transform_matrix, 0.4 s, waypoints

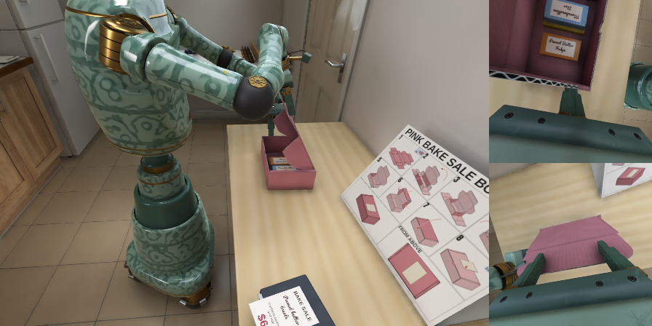R 487 -95 268, 34 -1 -94, -5 -100 0, 100. L 465 39 90, -2 -38 -92, -100 8 -1, 0. Base. Camera 257 -899 603, 9 82 -57, 100 -10 1
right matrix: 0.941 -0.052 0.336 0.487 -0.050 -0.999 -0.013 -0.095 0.336 -0.005 -0.942 0.268; gripper: 0.100
left matrix: -0.073 -0.997 -0.024 0.465 -0.920 0.076 -0.385 0.039 0.386 -0.006 -0.923 0.090; gripper: 0.000
base: 0.000 0.000 0.000

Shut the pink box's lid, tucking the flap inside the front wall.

right matrix: 0.990 -0.053 0.127 0.414 -0.053 -0.999 0.000 -0.091 0.127 -0.007 -0.992 0.202
left matrix: -0.072 -0.997 -0.029 0.464 -0.925 0.077 -0.372 0.039 0.373 0.000 -0.928 0.082
